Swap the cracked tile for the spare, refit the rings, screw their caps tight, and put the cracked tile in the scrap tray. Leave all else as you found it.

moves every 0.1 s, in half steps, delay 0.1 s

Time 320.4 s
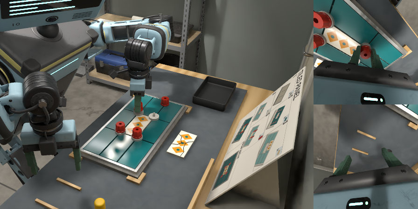C534 R444641381500600500599500517090e371601360 L487656471499600501522500597030e508609545

L509500504500618498500e502510502
L509500504500620498500
L509500502500618498500
L509500502498614498500
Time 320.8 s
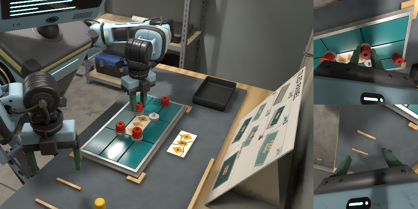C534 R444641381500600500599500517090e371602360 L488656471499600501590500544030e508612545

L507500503498580500500
L506500501500534500500
hold
hold
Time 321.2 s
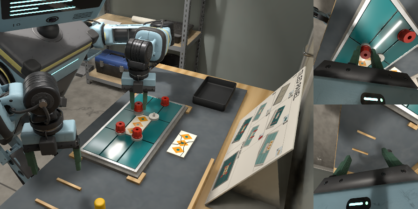C534 R444641381500600500599500517090e371602360 L488656471500600501600500497030e508613544

L506500501500498500515
L506500501500498500509
L502500502500498500500
L498500500500466500500
